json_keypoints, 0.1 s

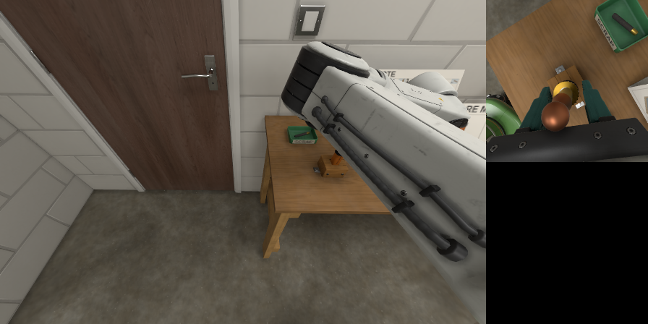R 750 -323 133, 29 28 -92, 71 -71 1, 47. Base. Head -25 50. Camera 512 163 551, 58 -27 -77, -42 -91 0
{"arm": {"points": [715.4, -356.5, 243.0, 726.2, -299.3, 132.9, 773.5, -346.5, 133.3]}, "base": [0.0, 0.0, 0.000], "head": [-0.429, 0.874]}

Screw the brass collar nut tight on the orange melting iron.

{"arm": {"points": [722.1, -365.0, 241.9, 732.7, -313.3, 132.4, 766.0, -335.1, 132.5]}, "head": [-0.431, 0.874]}
